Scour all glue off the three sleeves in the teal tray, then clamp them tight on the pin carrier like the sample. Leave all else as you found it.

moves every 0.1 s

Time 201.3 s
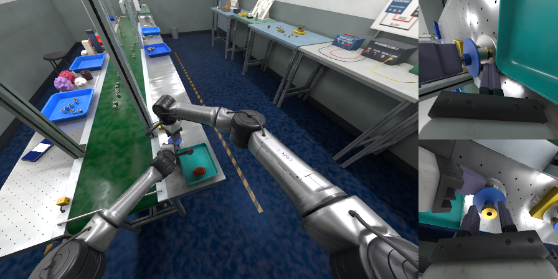C550 R454628366500600500418500557038e528579332 L451639358496555583503584445000e421603246 E462550

R501501500500440500500
R501501500500440500500
R501501499500440500500
R501500500500440500500
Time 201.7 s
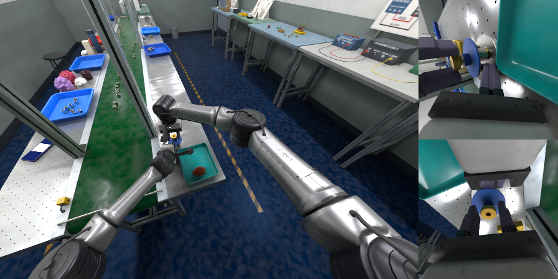C550 R454628366500600500403500474038e529578332 L451639358496555583503583445000e421603246 E462550

R501500500500440500500
R500500499500453500462
R500500499500477500500
hold
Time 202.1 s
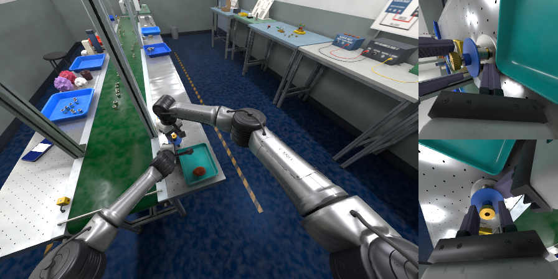C550 R454628366500600500438500421035e529578333 L451639358496555583503584445000e421603246 E462550

hold
R500501498500500500500
hold
R500501498500513500500
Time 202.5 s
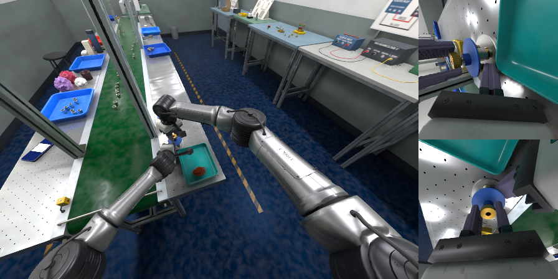C550 R454628366500600501439500421029e529578333 L451639358496555583503583445000e421603246 E462550

R500502498500536500500
R500503498500554500500
R500503498500560500500
R500503498500560500500
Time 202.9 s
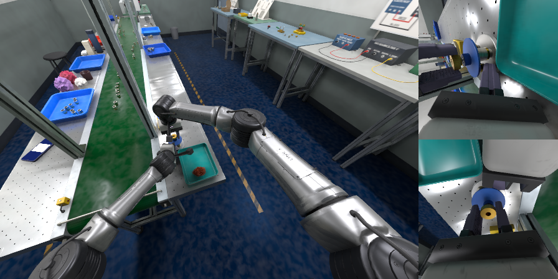C550 R454628366500600501403500475029e529578332 L451639358496555583503583445000e421603246 E462550

R501503498499560500500
R501503498499561500500
R501503498500561500500
R501503498500560500500
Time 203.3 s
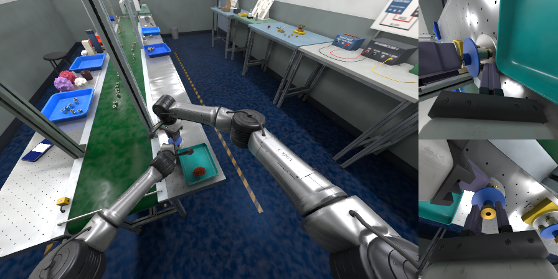C550 R454628366500600501419500558029e528579332 L451639358496555583503583445000e421603246 E462550

R501503498499560500500
R501503498499560500500
R501503497500560500500
R501503497500560500500
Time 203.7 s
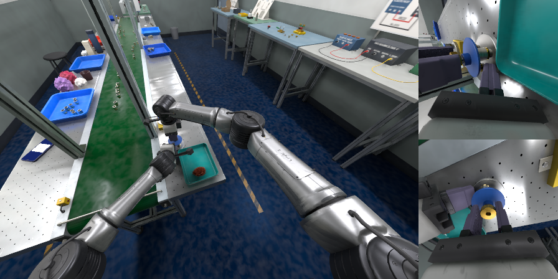C550 R454628367500600500491500600029e528579332 L451639358496555583503583445000e421603245 E462550

R501503497499560500500
R501503497499560500500
R501503496499561500500
R501503496499561500500e500508499
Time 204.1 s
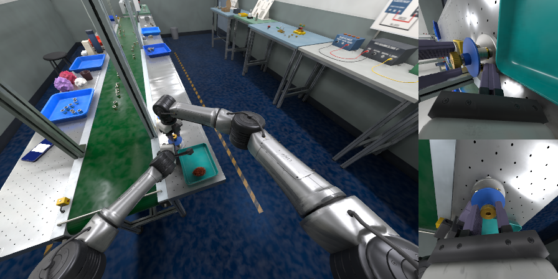C550 R454628367500600500571500571029e528580332 L451639358496555583503583445000e421603245 E462550

R501503496499560500500
R501503496499560500500
R500503496499560500500
R500503496499560500500
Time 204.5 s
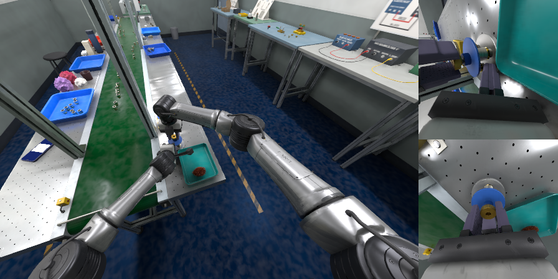C550 R454628367500600501600500492029e528583332 L451639358496555583503583445000e421603245 E462550

R500503496499560501500
R500503496499560501500
R499503496499560500500
R499503496499560500500
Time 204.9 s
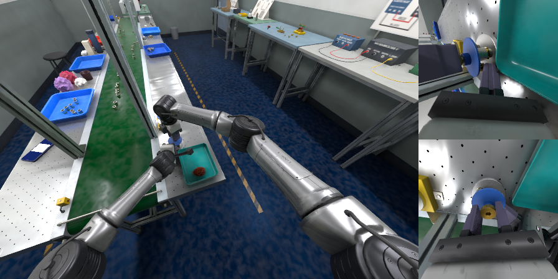C550 R454628367500600501558501419029e528584331 L451639358496555583503583445000e420603245 E462550

R499503496500560501500
R499503497500548500500
R499503497499524500500
hold
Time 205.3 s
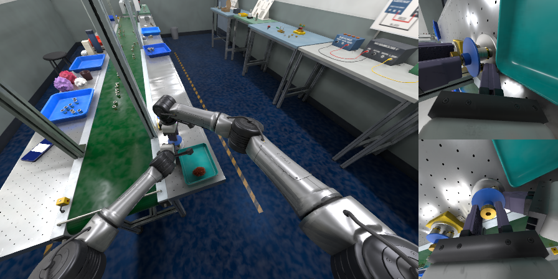C550 R454628367500600501498501400029e528585331 L451639358496555583503583445000e420603245 E462550

R499503497500501501500
hold
hold
hold
R500501499500500500500
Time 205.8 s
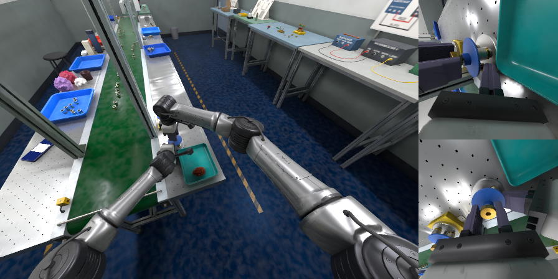C550 R454628367500600501497501400029e528585331 L451639358496555583503583445000e420603245 E462550

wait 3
R500501498500500500510
R500501498500500500509
hold
hold
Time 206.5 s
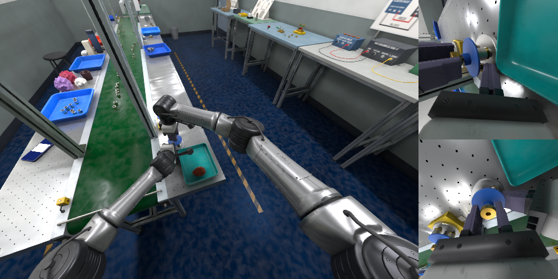C550 R454628367500600501497501400032e528585331 L451639358496555583503583445000e421603245 E462550

hold
hold
R502500500500499500500
R501500499499482500500
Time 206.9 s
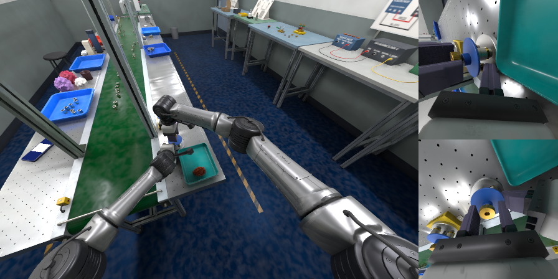C550 R454628366500600501500501400038e528585331 L451639358496555583503584445000e421603246 E462550

R501500498499459500500
R500500498500445500500
R500500499500441500500
R500500500500440500500
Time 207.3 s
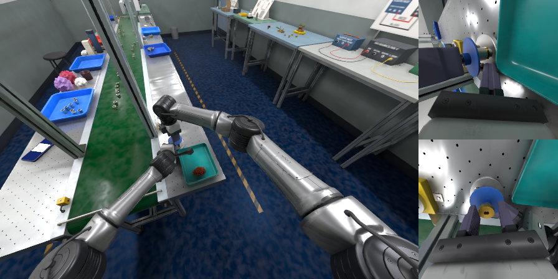C550 R454628366500600500570500429038e528584332 L451639359496555583503584445000e421603246 E462550

R500500499500440500500
R501501499500440500500
R502501499500440500500
R501501500500440500500
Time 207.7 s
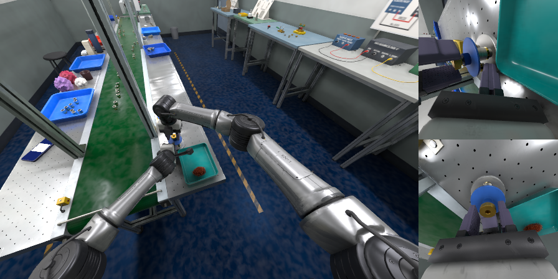C550 R454628366500600499600500508038e528582332 L451639358496555583503584445000e421603246 E462550

R501500500500440500500
R500500499500440500500
R501500499500440500500
R501501499500440500500
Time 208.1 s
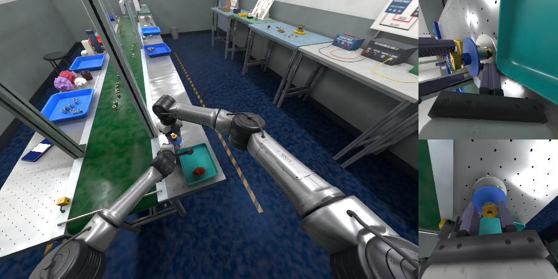C550 R454628366500600499558500582038e528581332 L451639358496555583503584445000e421603246 E462550

R501500500500441500500
R501501500500441500500
R501501499500440500500
R501500499500440500500
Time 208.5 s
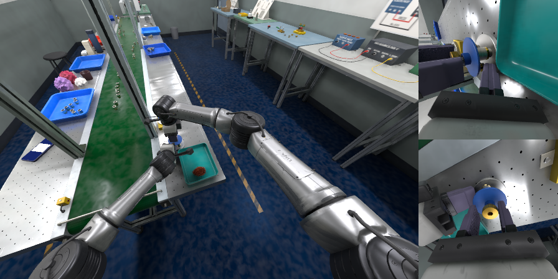C550 R454628366500600500475500597038e528580332 L451639359496555583503584445000e421603246 E462550

R501500499500440500500
R500500500500440500500
R501500500500440500500
R501500500500440500500
